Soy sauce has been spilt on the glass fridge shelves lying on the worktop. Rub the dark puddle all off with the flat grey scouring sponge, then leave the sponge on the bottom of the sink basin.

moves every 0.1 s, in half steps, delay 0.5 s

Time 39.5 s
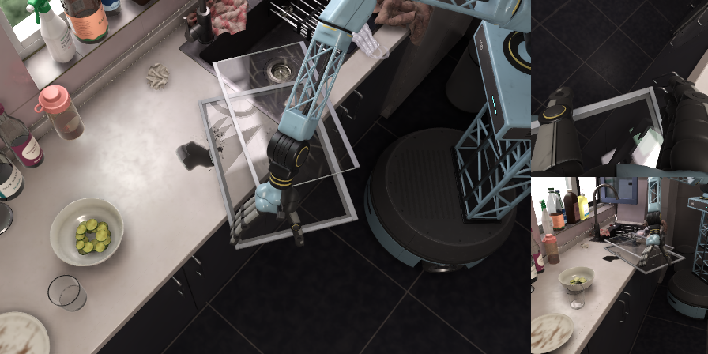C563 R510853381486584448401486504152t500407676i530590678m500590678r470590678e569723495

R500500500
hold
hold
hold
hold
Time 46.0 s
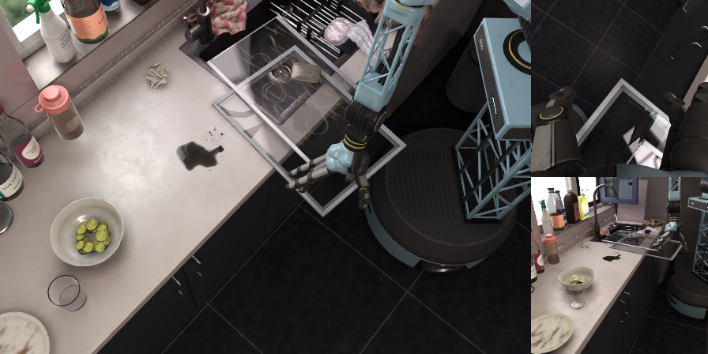C563 R557847412480589460403489523149t500413676i530624657m500585679r470623658e595679479

R490494596497536500500t500507500m500489500e512484526
R489494594497534500500t500507500m500489500e511488531
R489496594499534498500t500508500m500495500e511488531
R489496594499536498500t500508500m500495500e511490531
R489494594499536498500t500509500m500495500e511490531
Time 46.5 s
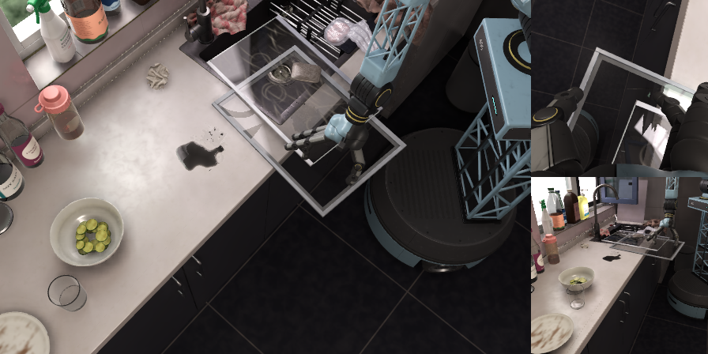C563 R555846435470589465414491551119t500426676i530625657m500568678r470623658e599674484

R489494594497536500500t500509500e509492532
R487496596497536500500t500499500m500496500e509494532
R489496594497536500500t500508500i500498502m500483499r500499501e509494532
R489494594499534498500t500499499i500500499m500499500r500501499
R489494594499534498500t500503499m500504500
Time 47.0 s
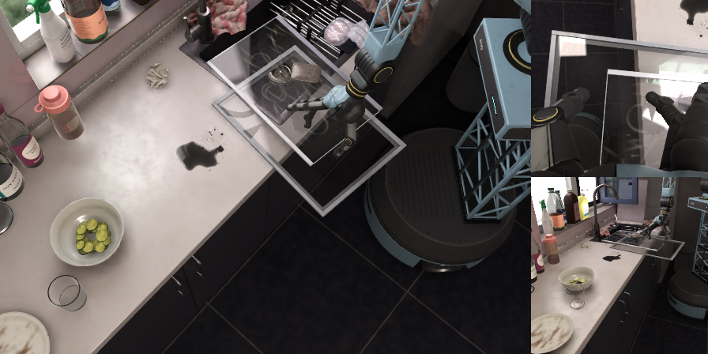C563 R552844459461588474434493575098t500436676i530625657m500557678r470623658e601671493

R488496593497536500500m500505500
R488496593497536500500t500503500i500503497m500504500r500502498
R488494593497536500500i500503497
R489494594499536498500i500503497
R489494594499536498500r500503497
